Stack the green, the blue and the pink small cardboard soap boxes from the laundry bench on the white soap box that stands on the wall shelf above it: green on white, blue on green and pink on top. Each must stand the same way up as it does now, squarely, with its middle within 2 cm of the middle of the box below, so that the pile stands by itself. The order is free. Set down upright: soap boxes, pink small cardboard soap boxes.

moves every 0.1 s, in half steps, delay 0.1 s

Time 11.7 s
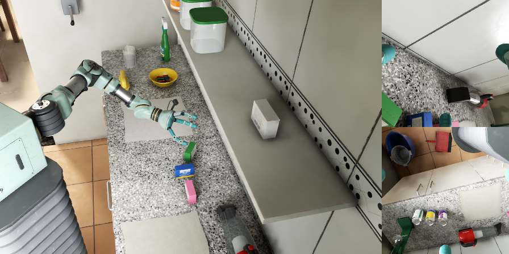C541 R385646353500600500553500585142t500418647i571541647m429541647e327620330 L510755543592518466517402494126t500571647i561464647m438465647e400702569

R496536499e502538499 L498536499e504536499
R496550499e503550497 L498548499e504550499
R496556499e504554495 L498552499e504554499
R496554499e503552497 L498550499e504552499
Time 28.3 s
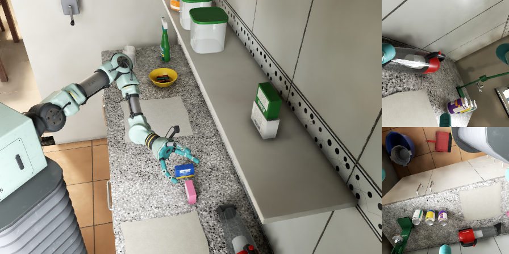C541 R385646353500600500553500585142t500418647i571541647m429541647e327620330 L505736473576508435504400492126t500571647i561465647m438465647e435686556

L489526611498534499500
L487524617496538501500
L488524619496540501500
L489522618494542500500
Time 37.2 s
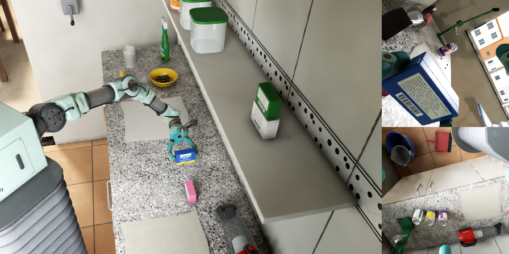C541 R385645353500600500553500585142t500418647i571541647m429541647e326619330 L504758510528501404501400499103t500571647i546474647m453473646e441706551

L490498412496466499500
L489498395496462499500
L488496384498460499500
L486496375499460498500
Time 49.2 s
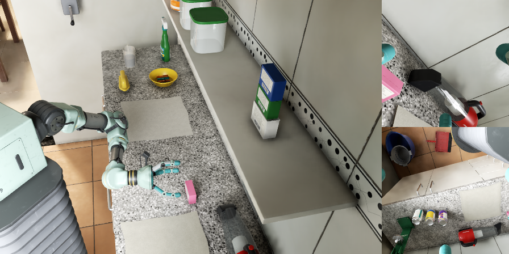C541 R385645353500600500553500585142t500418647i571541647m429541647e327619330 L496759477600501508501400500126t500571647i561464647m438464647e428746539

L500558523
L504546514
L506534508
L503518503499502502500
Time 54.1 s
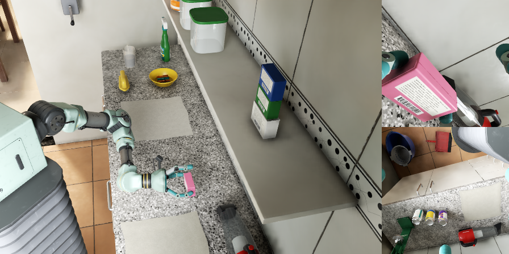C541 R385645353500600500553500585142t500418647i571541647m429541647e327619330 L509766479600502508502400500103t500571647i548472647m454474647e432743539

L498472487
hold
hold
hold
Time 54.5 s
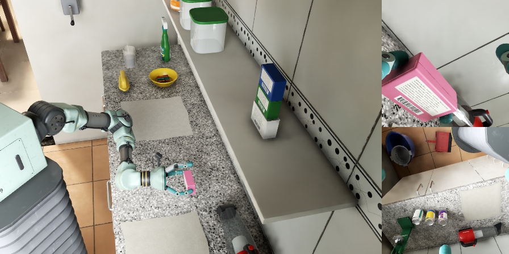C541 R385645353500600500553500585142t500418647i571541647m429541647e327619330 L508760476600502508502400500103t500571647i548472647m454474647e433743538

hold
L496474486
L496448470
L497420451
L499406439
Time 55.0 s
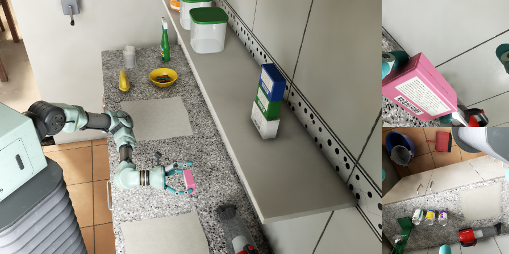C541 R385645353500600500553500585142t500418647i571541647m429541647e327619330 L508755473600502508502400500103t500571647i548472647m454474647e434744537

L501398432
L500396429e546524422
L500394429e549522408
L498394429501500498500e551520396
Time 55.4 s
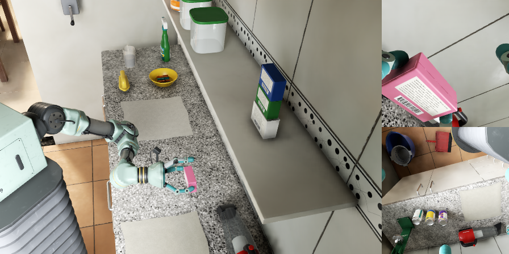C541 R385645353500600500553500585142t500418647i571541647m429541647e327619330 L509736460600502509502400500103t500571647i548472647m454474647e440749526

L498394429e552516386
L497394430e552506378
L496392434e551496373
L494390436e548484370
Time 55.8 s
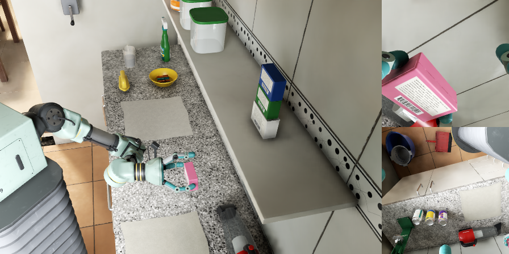C541 R385645353500600500553500585142t500418647i571541647m429541647e327619330 L509717447600501509501400500103t500571647i548472647m454474647e449752505

L490388441e545474367
L487386444e541462366
L484386446e536452369
L484384447
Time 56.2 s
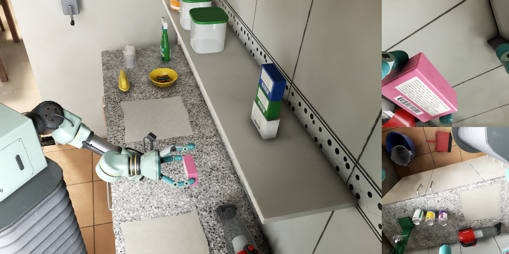C541 R385646353500600500553500585142t500418647i571541647m429541647e326619330 L507696435600501509501400500103t500571647i548472647m454474647e458748479

L487384451
L491384454498502499500
L495380459
L498378464
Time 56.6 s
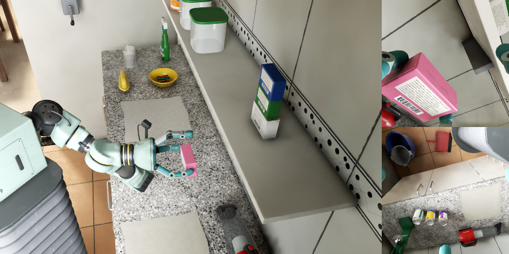C541 R384646352500600500553500585142t500418647i571541647m429541647e326619330 L506675426600502508502400500103t500571647i548472647m454474647e463735455

L502378471501502498500
L505378476
L509376482
L513374485e515382477
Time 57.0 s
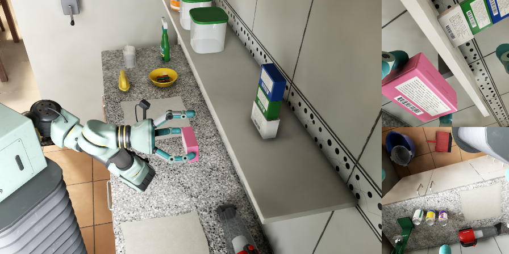C541 R384646352500600500553500585142t500418647i571541647m429541647e326619330 L507652419600501507501400500103t500571647i548472647m454474647e466716441

L516374488e513378489
L519376491e513380499
L523378492500502500500e506382508
L524376495e501378517
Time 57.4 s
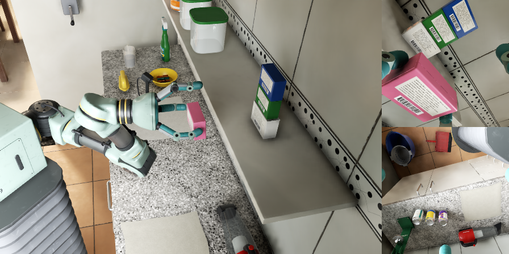C541 R384646352500600500553500585142t500418647i571541647m429541647e326619330 L510629416600502507502400500103t500571647i548472647m454474647e468694437

L528376498
L532382499499502498500
L534390499499504498500
L537402500
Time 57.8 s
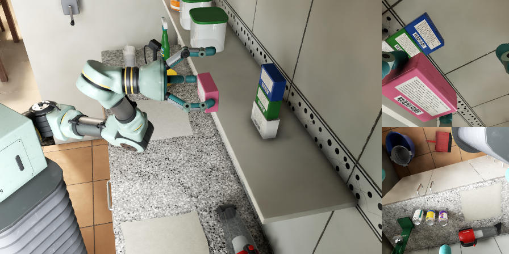C541 R384645352500600500553500585142t500418647i571541647m429541647e326619330 L516606415600502507502400500103t500571647i548472647m454474647e467670440

L539420503
L539438503
L536458504
L532472505
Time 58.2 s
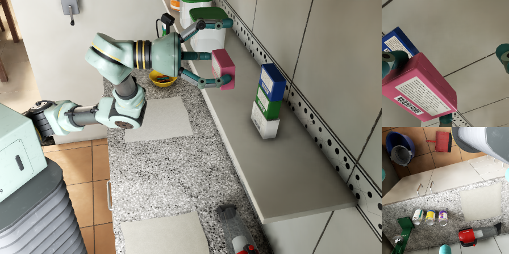C541 R384645352500600500553500585142t500418647i571541647m429541647e326619330 L524592414600502506502400500103t500571647i548472647m454474647e463653445

L521486506
L507494504
hold
hold
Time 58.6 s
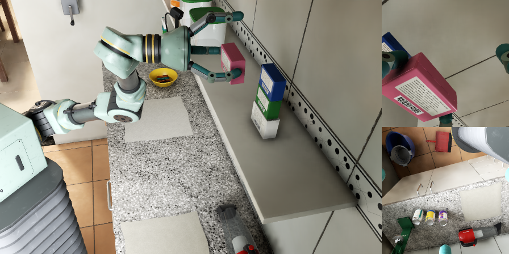C541 R385646352500600500553500585142t500418647i571541647m429541647e326619330 L528590415600501506501400500103t500571647i548472647m454474647e461649447

hold
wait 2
L496500505
hold
hold
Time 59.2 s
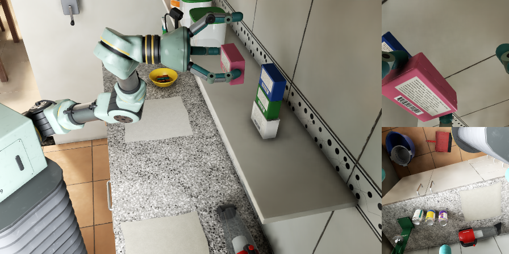C541 R384645352500600500553500585142t500418647i571541647m429541647e326619330 L527590415600501505501400500103t500571647i548472647m454474647e462649447

hold
L511498512501500502500
L530498519
L549498531501500502500
L562500537501500502500
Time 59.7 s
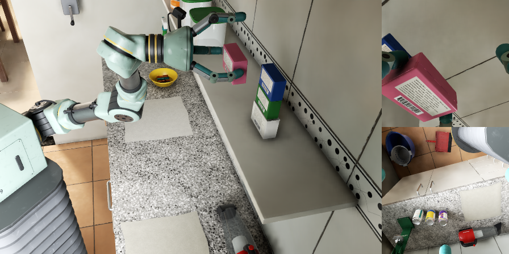C541 R384646352500600500553500585142t500418647i571541647m429541647e326619330 L531590416600502505502400499103t500571647i548472647m454474647e462648449

L571502543501502504500
L571502541
L566502540499502504500
L557504533
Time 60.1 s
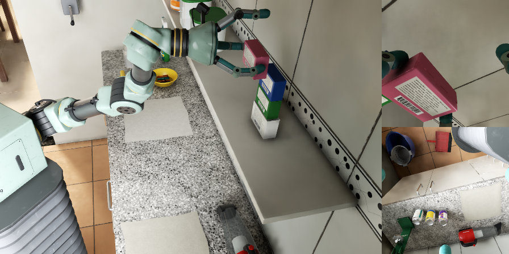C541 R385645352500600500553500585142t500418647i571541647m429541647e326619330 L543591423600505505505400499103t500571647i548472647m454474647e462646453

L543510525
L532516520502500501500
L519518512
L510518509
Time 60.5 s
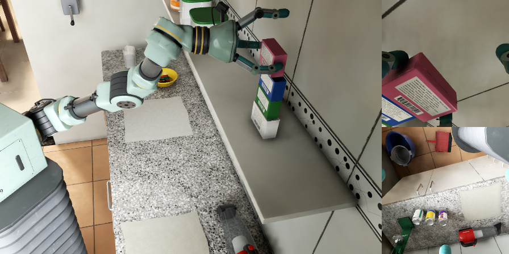C541 R384645353500600500553500585142t500418647i571541647m429541647e326619330 L553593427600506505506400499103t500571647i548472647m454474647e461644455

hold
L497504503
hold
hold
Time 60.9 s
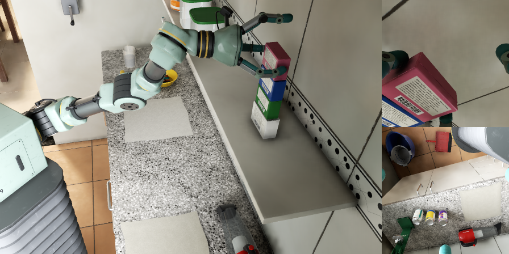C541 R385645353500600500553500585142t500418647i571541647m429541647e326619330 L555596428600506505506400498103t500571647i548472647m454474647e463646457

hold
Li510494500m490494500
Li513492499m486492499
Li517490497m482489497
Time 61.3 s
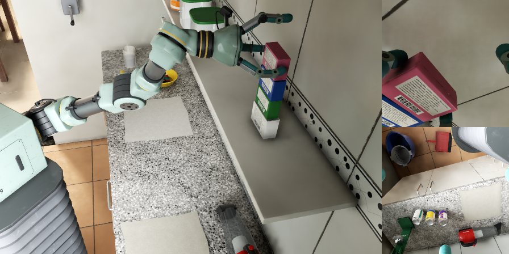C541 R384645353500600500553500585142t500418647i571541647m429541647e326619330 L555596428600506505506400498108t500571647i551470648m451472647e463646456

Li512494498m488493498
Li504498500m495497500
Li499501501m500500501
Li497502501
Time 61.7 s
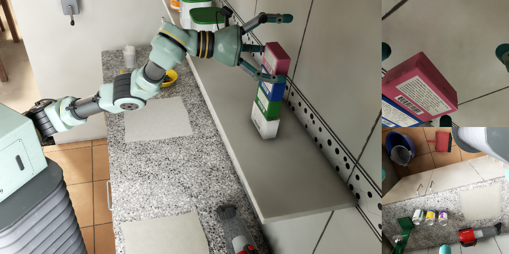C541 R385645353500600500553500585142t500418647i571541647m429541647e326619330 L555596428600506505506400498129t500571647i564463646m436464646e463646456

hold
hold
Lm501500500
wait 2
L475494501
L450486500
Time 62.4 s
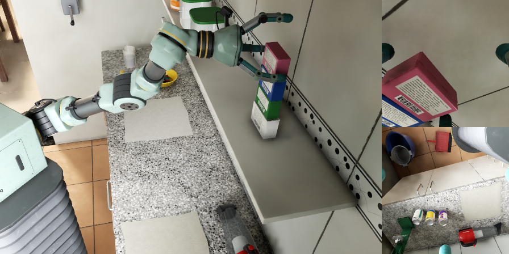C541 R384645353500600500553500585142t500418647i571541647m429541647e326619330 L555596428600506505506400498126t500571647i562464647m438465646e463646456

L421478498
L404474499
L389476495
L384478491
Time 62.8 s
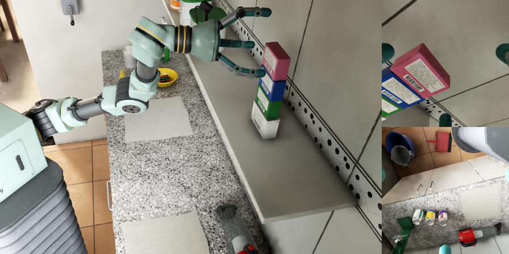C541 R385645353500600500553500585142t500418647i571541647m429541647e326619330 L540592428600506504506400498126t500571647i562464647m438465646e465649457

L391484487
L404490485
L423494486
L439498489
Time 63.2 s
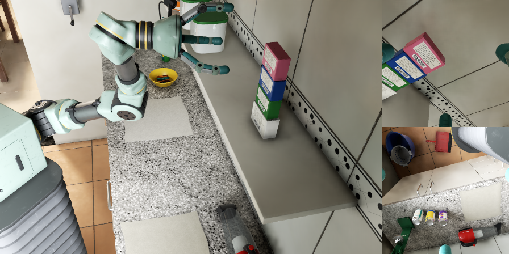C541 R384645352500600500553500585142t500418647i571541647m429541647e326619330 L521590425600506504506400498126t500571647i562464647m438465646e464650451

L464498494
L484498499
hold
hold
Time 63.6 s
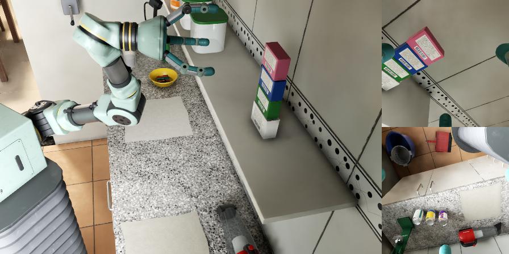C541 R384646352500600500553500585142t500418647i571541647m429541647e326619330 L515590423600506505506400498126t500571647i562464647m438465646e462651446

hold
hold
hold
hold
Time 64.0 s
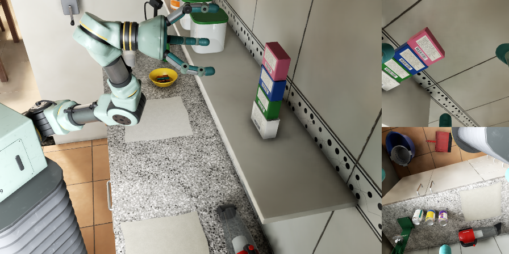C541 R384645352500600500553500585142t500418647i571541647m429541647e326619330 L515590424600506505506400498126t500571647i562464647m438465646e462650446

hold
hold
hold
hold
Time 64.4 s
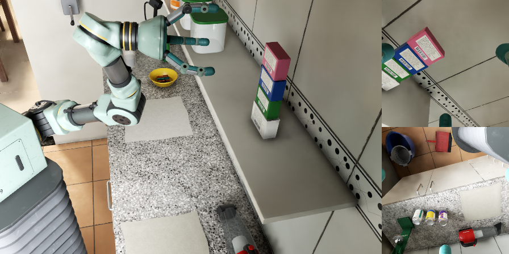C541 R384645352500600500553500585142t500418647i571541647m429541647e326619330 L515590423600506505506400498126t500571647i562464647m438465646e462650446

done
